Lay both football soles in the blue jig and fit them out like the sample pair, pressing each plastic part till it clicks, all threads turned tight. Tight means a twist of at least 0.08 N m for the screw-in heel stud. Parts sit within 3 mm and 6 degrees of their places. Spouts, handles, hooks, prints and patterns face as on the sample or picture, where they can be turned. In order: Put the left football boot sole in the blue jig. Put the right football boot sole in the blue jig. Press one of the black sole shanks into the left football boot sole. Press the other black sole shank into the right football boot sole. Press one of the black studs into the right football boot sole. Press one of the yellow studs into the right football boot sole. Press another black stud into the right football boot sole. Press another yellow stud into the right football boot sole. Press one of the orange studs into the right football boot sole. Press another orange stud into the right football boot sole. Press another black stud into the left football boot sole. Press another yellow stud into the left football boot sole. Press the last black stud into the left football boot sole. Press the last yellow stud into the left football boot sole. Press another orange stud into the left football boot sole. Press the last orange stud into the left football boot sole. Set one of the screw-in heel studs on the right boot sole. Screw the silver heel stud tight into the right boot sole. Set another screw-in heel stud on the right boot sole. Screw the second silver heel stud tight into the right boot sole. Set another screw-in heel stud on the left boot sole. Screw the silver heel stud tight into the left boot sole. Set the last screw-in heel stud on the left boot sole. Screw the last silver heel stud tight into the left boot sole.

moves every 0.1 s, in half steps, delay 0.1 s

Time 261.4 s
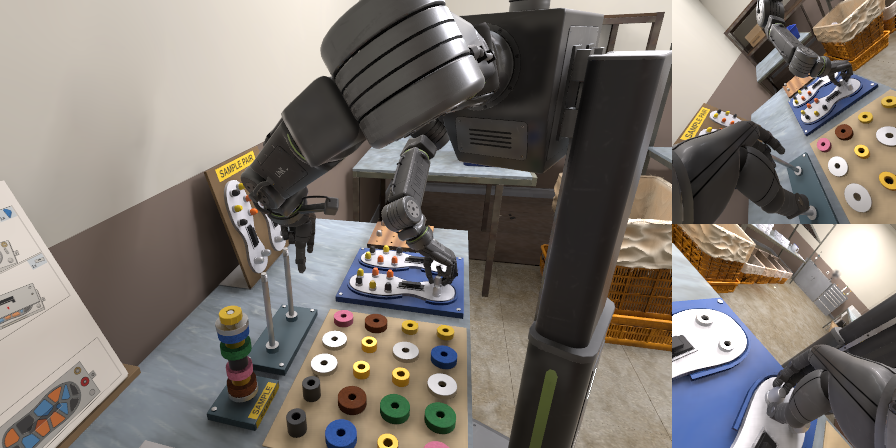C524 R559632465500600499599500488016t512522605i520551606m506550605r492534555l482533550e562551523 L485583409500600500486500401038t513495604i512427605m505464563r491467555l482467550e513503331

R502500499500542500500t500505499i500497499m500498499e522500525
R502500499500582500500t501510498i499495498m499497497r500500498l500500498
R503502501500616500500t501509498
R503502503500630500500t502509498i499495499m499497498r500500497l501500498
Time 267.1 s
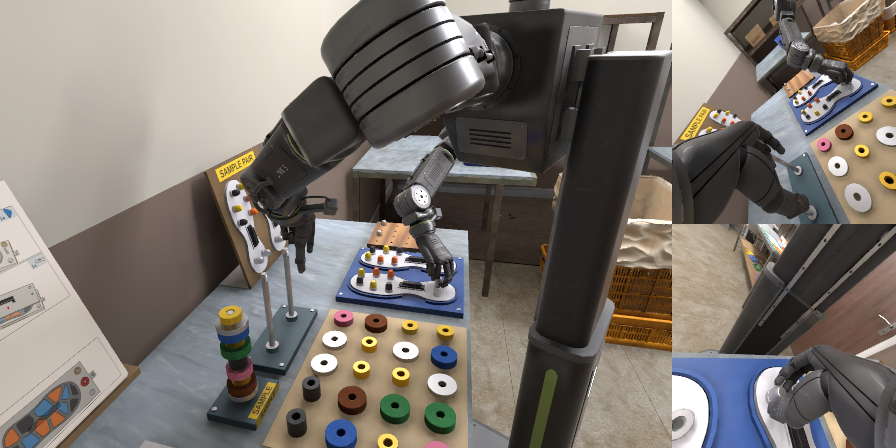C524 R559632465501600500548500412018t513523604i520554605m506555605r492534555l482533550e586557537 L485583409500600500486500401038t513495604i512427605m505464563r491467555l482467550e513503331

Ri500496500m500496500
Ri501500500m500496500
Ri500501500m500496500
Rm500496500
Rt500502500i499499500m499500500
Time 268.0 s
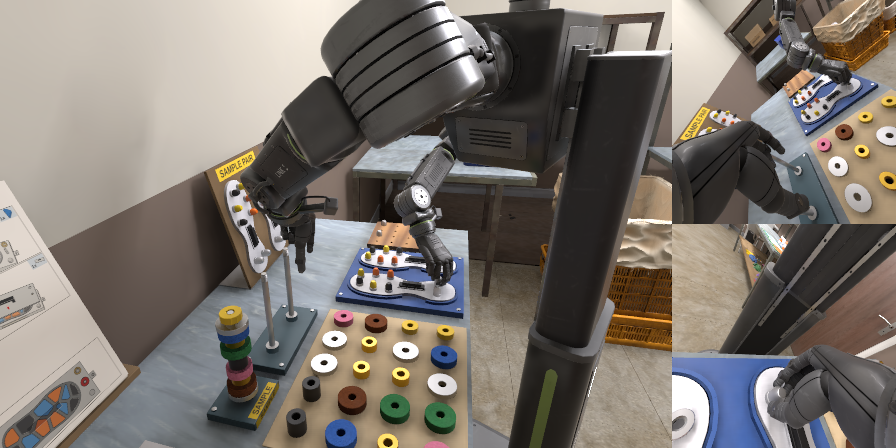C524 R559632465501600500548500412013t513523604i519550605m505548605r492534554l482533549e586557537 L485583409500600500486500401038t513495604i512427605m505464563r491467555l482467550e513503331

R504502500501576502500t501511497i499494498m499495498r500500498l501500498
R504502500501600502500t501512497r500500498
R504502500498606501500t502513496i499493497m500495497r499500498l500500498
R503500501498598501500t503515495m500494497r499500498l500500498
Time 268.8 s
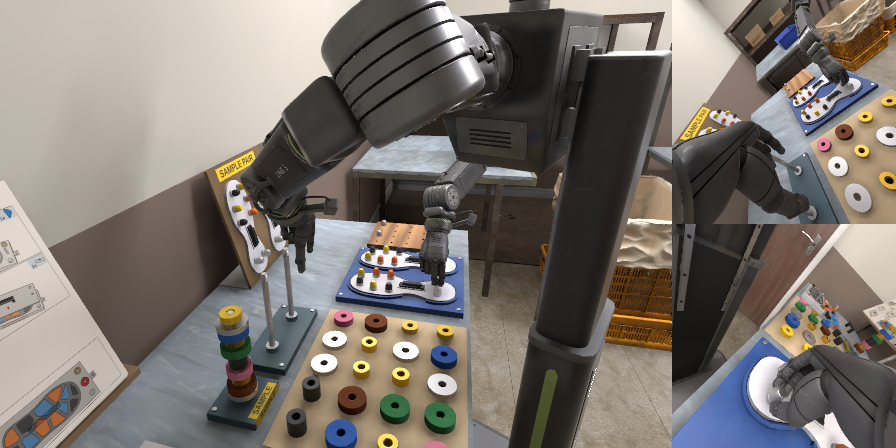C524 R559632465501600500463500407011t511525604i521549605m505548605r492534549l482533544e611562538 L485583409500600500486500401038t513495604i512427605m505464563r491467555l482467550e513503331

R504500500501574502500
R504500500501572502500t505516494r500501499l500501499
R506500499500572500500
R506500499500574500500
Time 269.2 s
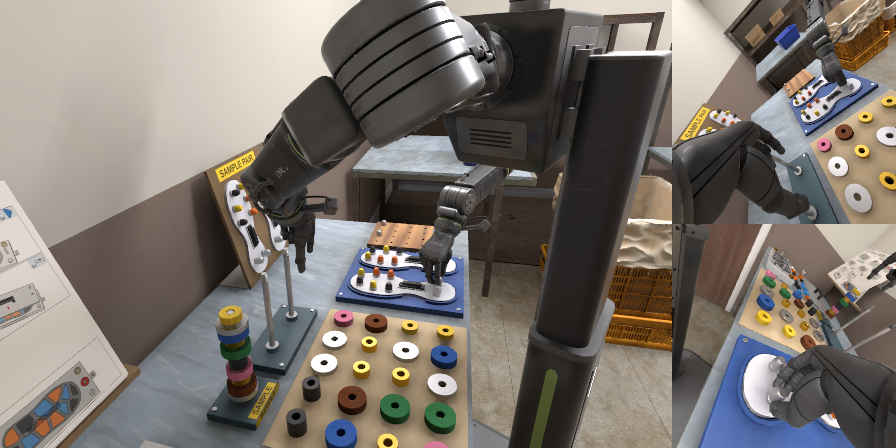C524 R559632465501600500430500429011t511525604i520549605m505548605r492535548l482535543e625566531 L485583409500600500486500401038t513495604i512427605m505464563r491467555l482467550e513503331

R506500499500574500500
R506500499501574502500
R506500499503574501500t506516495i498491497m500492496r499501499
R506500499503574501500
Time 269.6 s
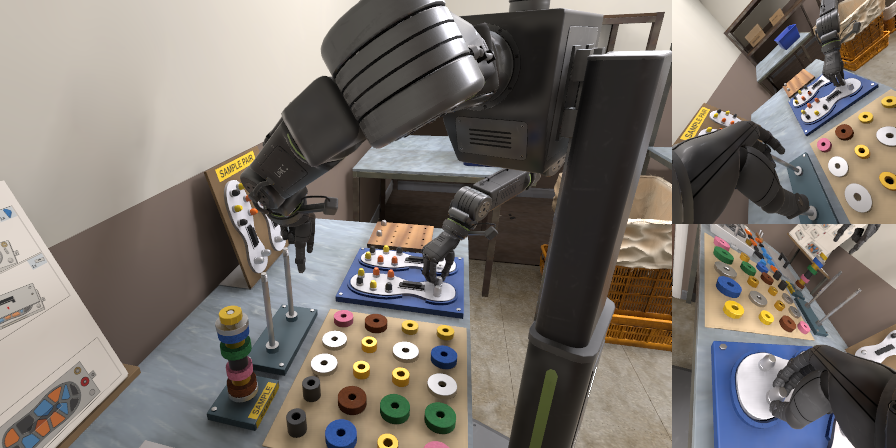C524 R559632466500600499408500462011t511525603i520550605m505548605r492535547l482535542e638570520 L485583409500600500486500401038t513495604i512427605m505464563r491467555l482467550e513503331

R506500499502574499500
R505500498500574500500
R505500498500570500500e534512398
R505500498500558500500
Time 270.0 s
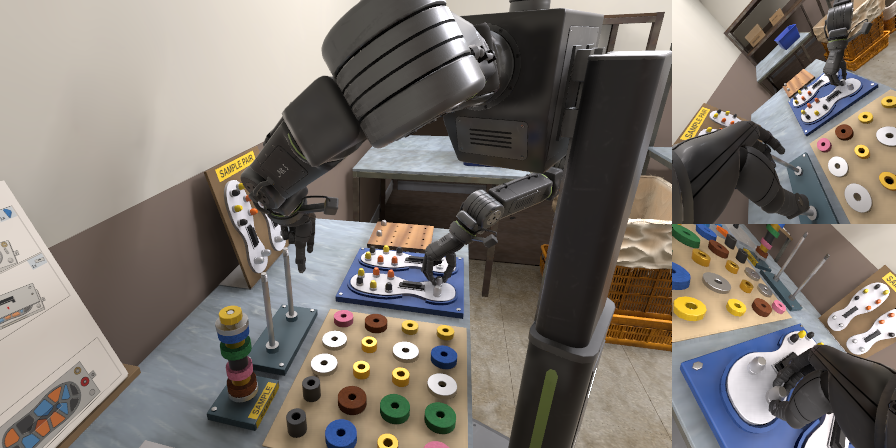C524 R559632466500600500400500501011t512525604i520550605m506548605r491536547l482535542e646573504 L485583409500600500486500401038t513495604i512427605m505464563r491467555l482467550e513503331

R505500498502544499500
R505500498502534499500
R505500498502528499500
R505500498500526500500t507516495
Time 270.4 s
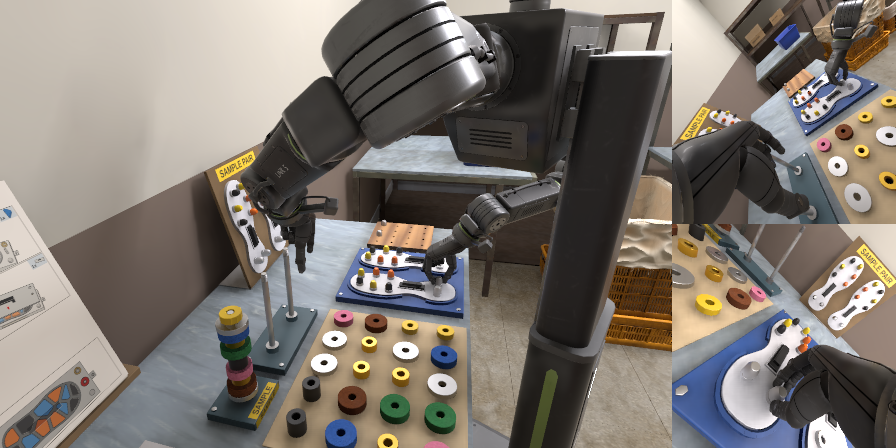C524 R559632466500600500403500525011t511526603i520550605m506549605r491536547l482535542e649575492 L485583409500600500486500401038t513495604i512427605m505464563r491467555l482467550e513503331

R505500496500528500500
R505500496500540500500
R505500496499552498500t508515495i497490496m499490495e497502425
R505500498499550498500
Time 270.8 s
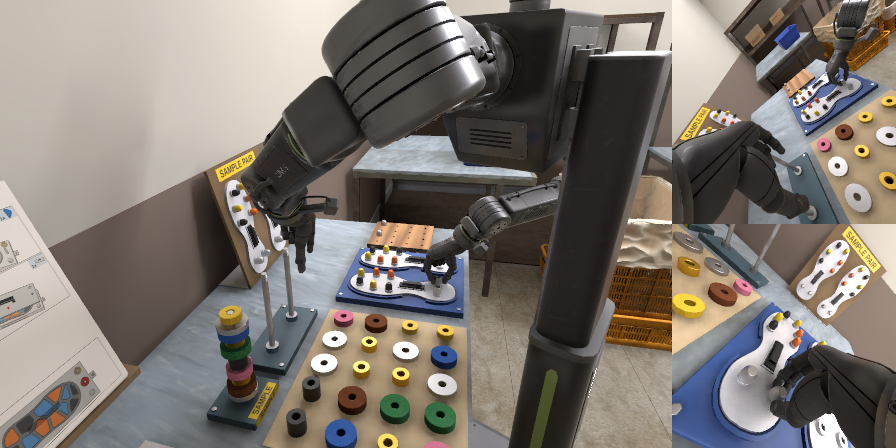C524 R559632466500600500409500542011t511526604i520550605m506549605r491536547l482535542e650575485 L485583409500600500486500401038t513495604i512427605m505464563r491467555l482467550e513503331

R505500498500542500500
R502500499500496500500t510515495m498489495
hold
R503500501
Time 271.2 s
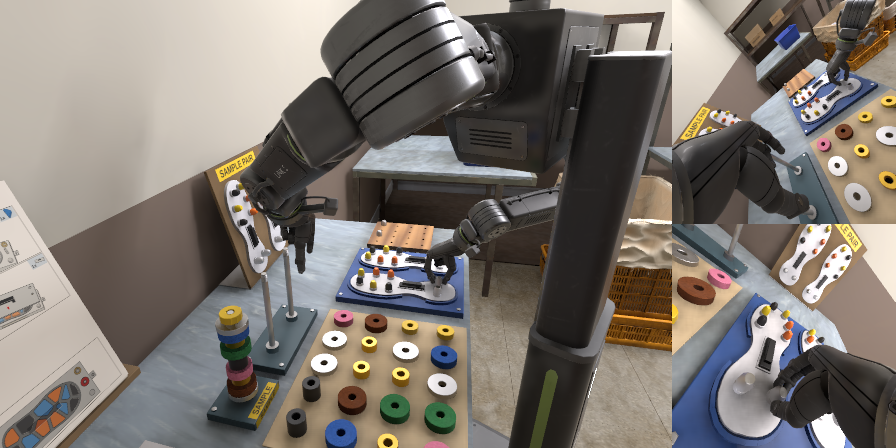C524 R559632466500600500417500557012t510526604i519550605m506550605r491536547l482535542e650575477 L485583408500600500486500401038t513495604i512427605m505464563r491467555l482467550e513503331

hold
hold
R502498499500494500500t507513496i499491497m500494497
R502498499500488500500t503505499i500497499m500498499
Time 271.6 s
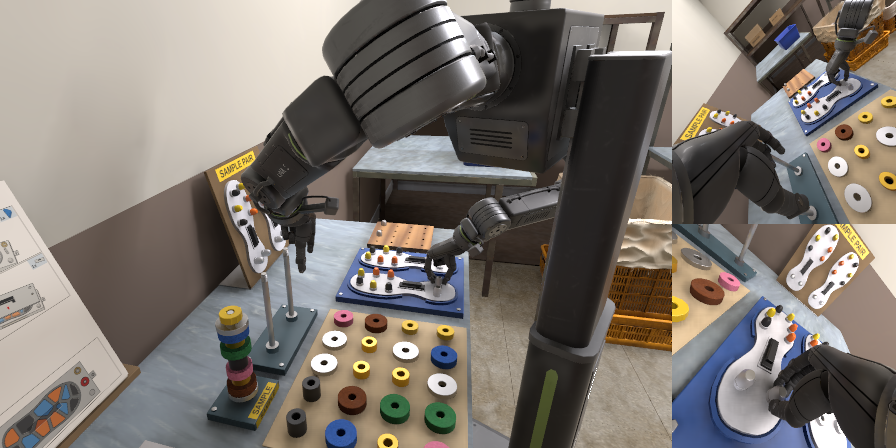C524 R559632466500600500413500550011t513525604i519550605m505548605r491536547l482535542e650575480 L485583409500600500486500401038t513495604i512427605m505464563r491467555l482467550e513503331

R502498499500484500500t500499500i500501500m500501500
R502498499500484500500i499501500m500501500
R502498499500486500500t500498500i499501500m500501500
R501494502500490500500t500498500i500502500m500502500
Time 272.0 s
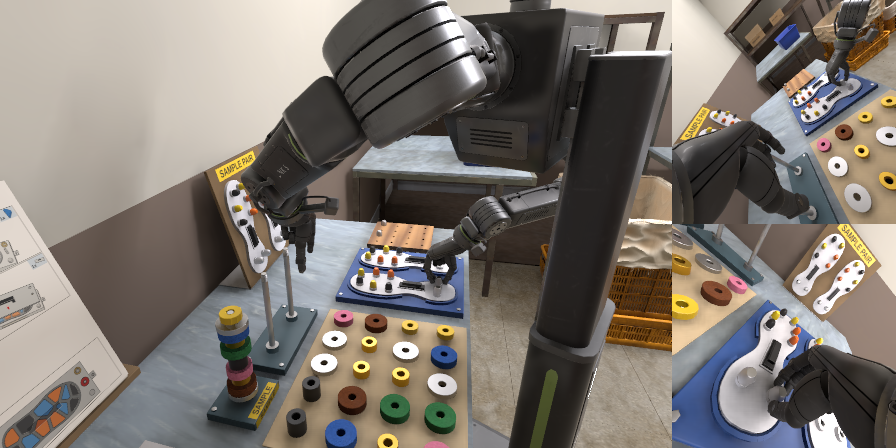C524 R559632466500600500409500542015t513524604i519553605m505550605r491536547l482535542e650575483 L485583409500600500486500401038t513495604i512427605m505464563r491467555l482467550e513503331

R497478512500492500500t500495500i500505500m500506500r500500501l500500501
R491458530500490500500i500506499m500510499r500499503l500499503
R478452569500480500500t500498501i500504500m501507500l501497503
R463458606500468500500r500498505l500499503e473494628
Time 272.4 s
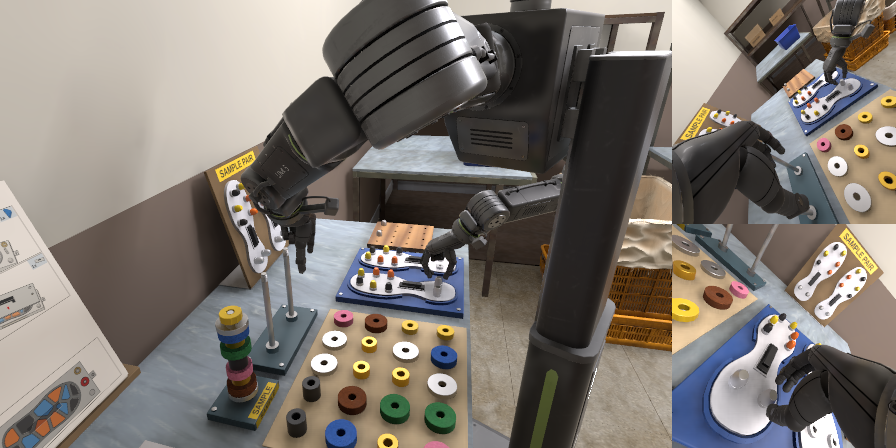C524 R558628468500600500407500537025t513520604i519558605m505557605r491535549l481534544e650575486 L485583408500600500486500401038t513495604i512427605m505464563r491467555l482467550e513503331

R451472637500454500500r500500503l500500502
R444484656500446500500r500500503l500500502
R441490664497440499500r500500503
R441492668497438499500r500500502l501500501
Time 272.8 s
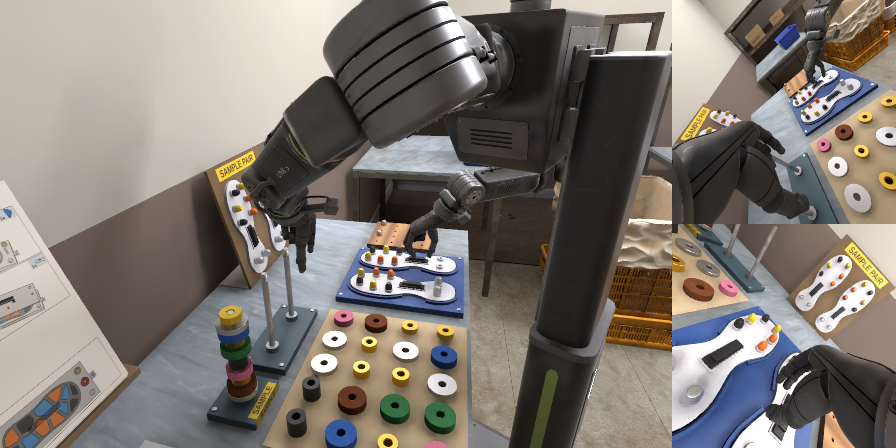C524 R551624489500600501401500513027t513520605i519559605m505559605r491535553l481533547e645573508 L485583409500600500486500401038t513495604i512427605m505464563r491467555l482467550e513503331

R441492670498436501500r500500502l501500501
R440492673498436501500l501500501
R440492673498438501500l500500501
R440494673499442503500r500499501l500500501
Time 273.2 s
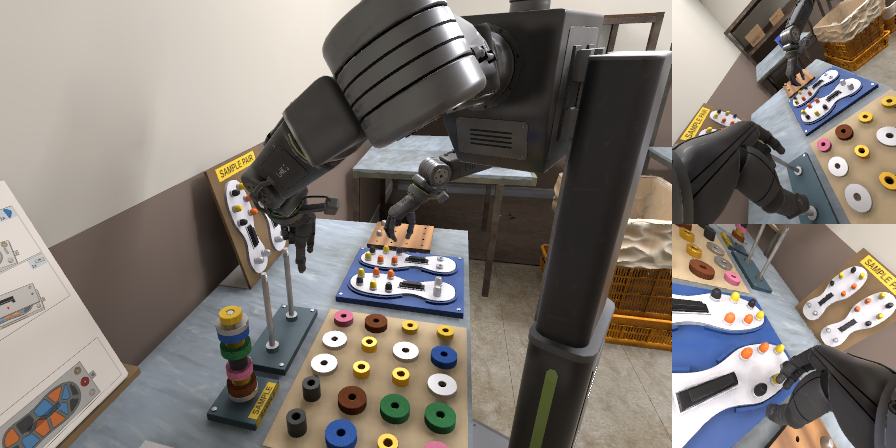C524 R541624515502600500403502476026t513520605i519559605m506559605r491535555l482533548e634560535 L485583409500600500486500401038t513495604i512427605m505464563r491467555l482467550e513503331

R444502662499448503500l500500501
R448514641500456504500
R463530599500466504500
R476542561499476503500
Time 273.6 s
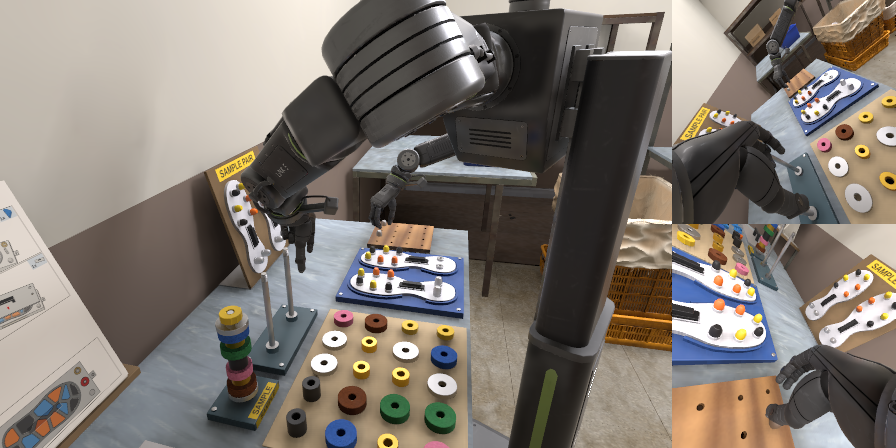C524 R532625540501600500413501450026t513520605i519559605m506559605r491534556l482533549e620552546 L485583409500600500486500401038t513495604i512427605m505464563r491467555l482467550e513503331

R489540529501486502500
R497528512
R500516504
hold
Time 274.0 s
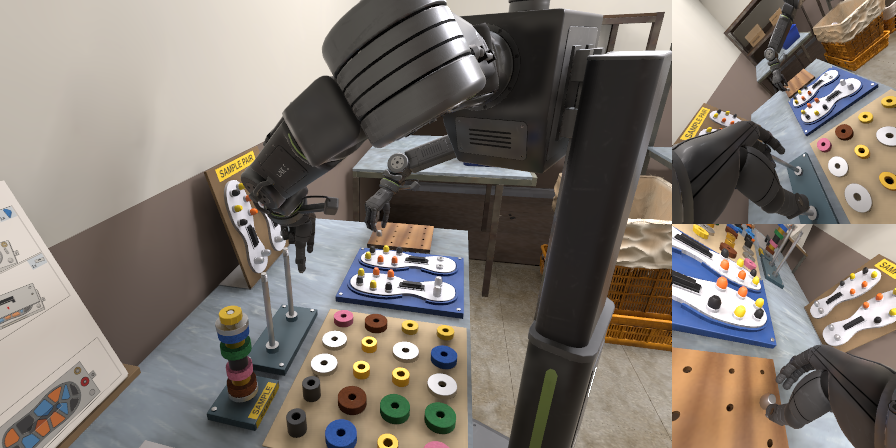C524 R530631546500600500417500444026t513520605i519559605m506559605r491534556l482533549e612555544 L485583409500600500486500401038t513495604i512427605m505464563r491467555l482467550e513503331

hold
hold
hold
R504508500
R506518499t500502500i501498500m500498500
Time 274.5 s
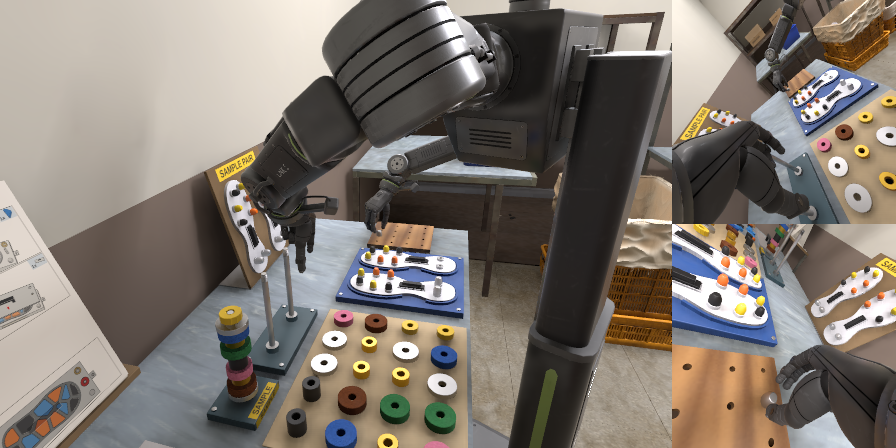C524 R530632546500600500418500443026t513520605i519559605m506559605r491534556l482533549e611555544 L485583409500600500486500401038t513495604i512427605m505464563r491467555l482467550e513503331

R506524499
R504524500t500504500i500497500m500498500
R504518498t500506500i500494500m500495500
R502512499
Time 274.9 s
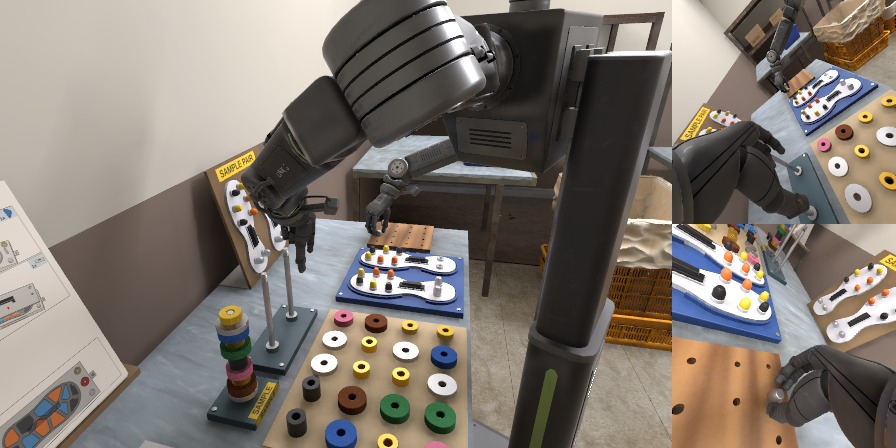C524 R530635546500600500417500444021t513523605i520556605m505557605r491534556l482533549e610557542 L485583409500600500486500401038t513495604i512427605m505464563r491467555l482467550e513503331

Rm500495500
Rt500507498i499497499m500498499
Rt501512496i499496498m500497498r500500498l501500499
R502504499t501515495i499495498m500496498l501500498
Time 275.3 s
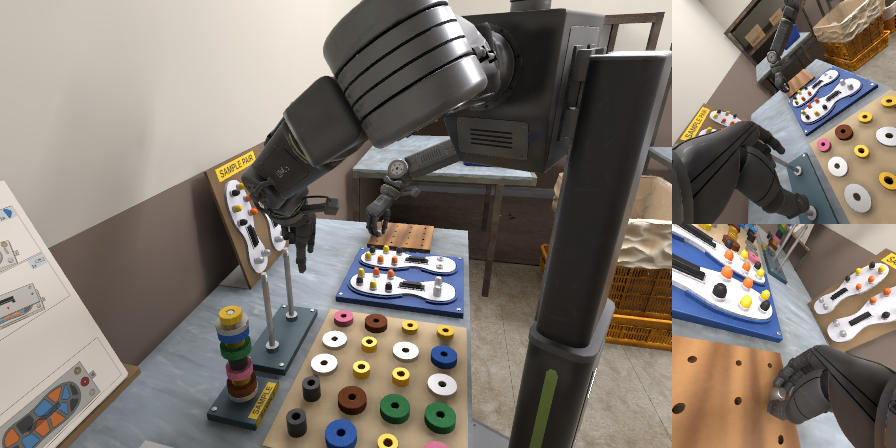C524 R530636546500600500417500444015t513525605i520552605m505552605r491534556l482533549e610557542 L485583409500600500486500401038t513495604i512427605m505464563r491467555l482467550e513503331

R502498499r500500497
R504488498i499494498l501500498
R506468493498496501500t501513496m499495498r500500498l500500498
R514446483498488501500i499493498r500500498
